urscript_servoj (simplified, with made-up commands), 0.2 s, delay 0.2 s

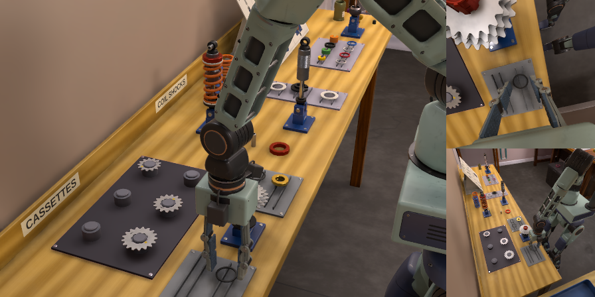R joints -45 43 -21 123 44 20 78, 380 172 39, 1 0 -100, -100 1 -1, 49. Torso joints 429. Base. Camera 68 949 806, 32 -79 -53, -93 -38 0
servoj([-0.7869, 0.7570, -0.3686, 2.1532, 0.7608, 0.3573, 1.3678])
rq_move(165)
set_torso([0.429])
set_base([0.000, 0.000, 0.0000])

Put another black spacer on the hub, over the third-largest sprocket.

servoj([-0.7615, 0.7811, -0.3380, 2.1480, 0.7796, 0.3290, 1.3478])
